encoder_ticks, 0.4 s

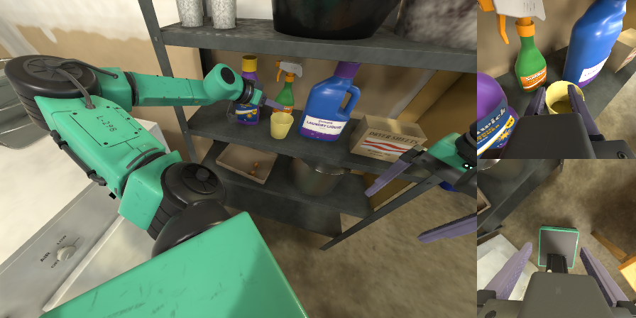R joints 120 11 -97 74 -62 98 -117, 387 47 444, 0 0 -100, 0 -100 0, 80. L joints 55 131 -73 117 -30 16 141, 435 460 422, 86 1 -51, 10 -98 16, 36. Torso joints 668. Camera 88 72 709, 31 59 -74, 89 -46 0
3412,2176,949,2893,1348,3157,719,80,2669,3538,1216,3378,1708,2229,3652,36,668

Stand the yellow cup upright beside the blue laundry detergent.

3414,2175,950,2891,1348,3159,718,80,2824,3536,1115,3497,1713,2254,3568,80,667
